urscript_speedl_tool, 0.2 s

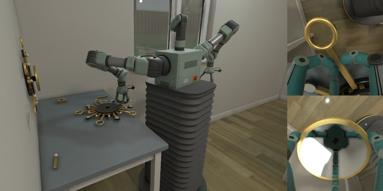R 582 454 1569, 0 100 0, -70 0 -72, 137, tips 0 -79 147, 65 38 148, -66 39 147. L -160 554 1318, 2 100 5, 79 2 -61, 7, tips 0 17 132, 5 -6 132, -7 -6 131. Base. Camera 1404, 0 35 94, 100 -1 0

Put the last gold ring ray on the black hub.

speedl(in_tool([0.000, 0.000, 0.000, 0.00, 0.00, 0.00]), a=5) # right
rq_move(36) # right
set_thumb([0.000, 0.000, 0.000]) # right
set_index([0.000, 0.000, 0.000]) # right
set_middle([0.000, 0.000, 0.000]) # right
speedl(in_tool([-0.038, 0.001, -0.010, 0.00, 0.00, 0.00]), a=5) # left
rq_move(255) # left
set_thumb([0.000, 0.000, 0.000]) # left
set_index([0.000, 0.000, 0.000]) # left
set_middle([0.000, 0.000, 0.000]) # left
set_base([0.000, 0.000, 0.00])
